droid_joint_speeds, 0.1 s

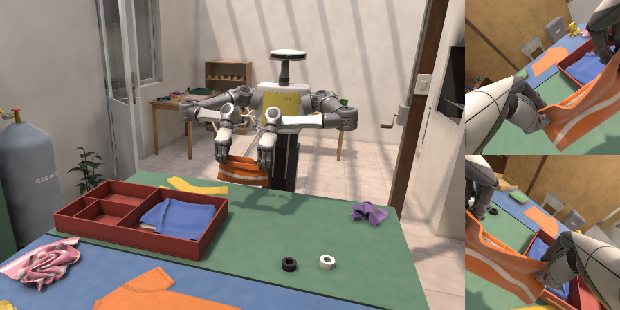R joints 67 54 -63 115 44 -81 76, 693 -158 1054, 6 0 -100, 100 0 6, 5, tips 17 39 134, 20 60 135, 6 60 136, -12 54 132. L joints 82 39 -78 108 47 -81 89, 694 20 1054, 5 0 -100, -100 1 -5, 3, tips 17 -39 134, 23 -58 136, 5 -60 137, -12 -52 132. Torso joints 750. Base. Camera 2041 275 1595, -90 -26 -34, -29 96 2

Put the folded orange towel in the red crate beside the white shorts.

[0.01, 0.00, 0.00, 0.01, 0.00, -0.02, 0.01, 1.00, 0.000, 0.000, 0.000, 0.000, 0.000, 0.000, 0.000, 0.000, 0.000, 0.000, 0.000, 0.000, 0.00, 0.02, 0.00, 0.02, 0.00, 0.00, 0.01, 1.00, 0.000, 0.000, 0.000, 0.000, 0.000, 0.000, 0.000, 0.000, 0.000, 0.000, 0.000, 0.000, 0.000, 0.037, -0.269, 0.00]
